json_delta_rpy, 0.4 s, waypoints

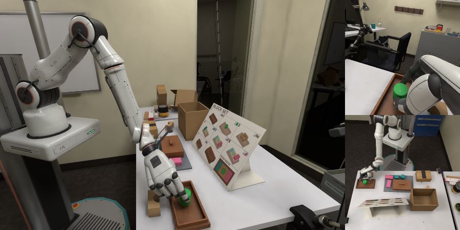R 695 0 801, 48 12 -87, 50 -85 16, 21, tips 21 37 176, 21 97 178, 9 63 89, -14 60 80, -31 60 72. Camera 836 -483 1295, -32 89 -34, 94 33 -4

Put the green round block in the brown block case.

{"arm": {"position": {"x": -1.0, "y": -0.3, "z": -9.0}, "grip": 0.05, "thumb": {"thumb_x": 1.3, "thumb_y": 18.3, "thumb_z": -3.9}, "index": {"index_x": 2.3, "index_y": -17.8, "index_z": -4.1}, "middle": {"middle_x": 0.0, "middle_y": -0.5, "middle_z": 0.6}, "ring": {"ring_x": -0.2, "ring_y": 0.4, "ring_z": -0.1}, "little": {"little_x": 0.6, "little_y": 0.0, "little_z": -0.2}}}
